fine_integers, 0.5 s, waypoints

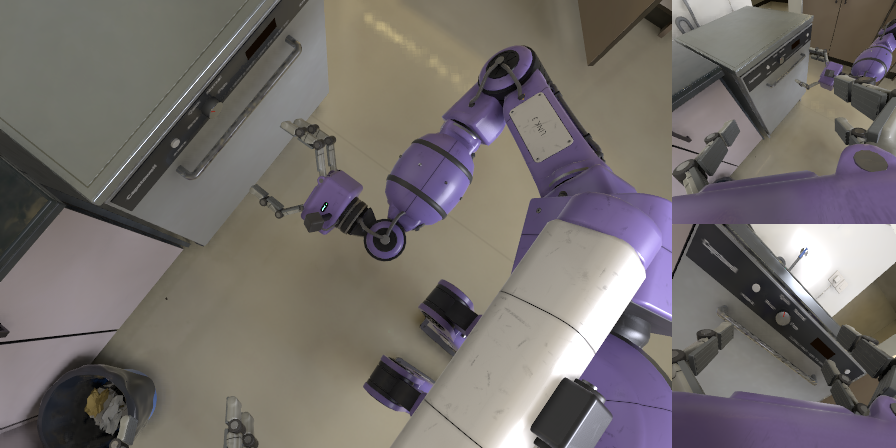R 597 -94 775, 100 0 0, 0 -86 51, 128. L 416 256 981, 56 -65 -50, -72 -69 9, 128. Camera 343 36 1626, 10 -12 -99, -79 -61 -1
59668,-9355,77546,19204,5260,19209,12793,41602,25555,98131,22175,-8749,12118,12800

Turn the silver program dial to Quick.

59525,-9381,77428,19179,5228,19215,12795,41610,25560,98119,22183,-8749,12116,12800
